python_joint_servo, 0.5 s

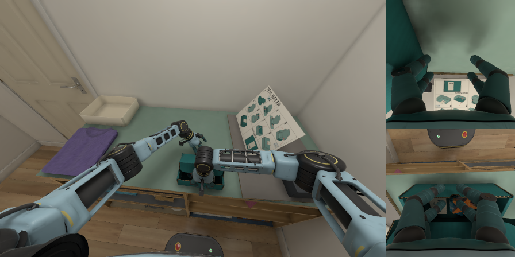R joints 65 20 -98 101 63 -80 -3, 367 -13 77, 0 -1 -100, 4 100 -1, 19, tips 19 -18 131, 19 17 131, -19 18 131, -19 -18 131. L joints 55 6 -67 38 89 -55 -158, 584 -11 54, 8 -58 -81, 99 13 1, 71, tips 19 43 131, 19 -44 131, -19 -43 131, -19 43 131. Torso joints 844. Base. Camera 134 7 695, 68 6 -73, 9 -100 0
right.servo_j([1.139, 0.352, -1.707, 1.761, 1.103, -1.390, -0.050])
right.gripper.move(0.019)
right.move_thumb(0.019, -0.018, 0.131)
right.move_index(0.019, 0.017, 0.131)
right.move_middle(-0.019, 0.018, 0.131)
right.move_ring(-0.019, -0.018, 0.131)
left.servo_j([0.967, 0.110, -1.170, 0.666, 1.551, -0.958, -2.766])
left.gripper.move(0.071)
left.move_thumb(0.019, 0.043, 0.131)
left.move_index(0.019, -0.044, 0.131)
left.move_middle(-0.019, -0.043, 0.131)
left.move_ring(-0.019, 0.043, 0.131)
torso.move(0.844)
base.move(0.000, 0.000, 0.000)

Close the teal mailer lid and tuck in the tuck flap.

right.servo_j([1.139, 0.351, -1.703, 1.758, 1.112, -1.393, -0.054])
right.move_index(0.019, 0.017, 0.130)
right.move_middle(-0.019, 0.018, 0.130)
left.servo_j([0.995, 0.443, -1.227, 1.253, 1.509, -1.011, -2.425])
left.gripper.move(0.072)
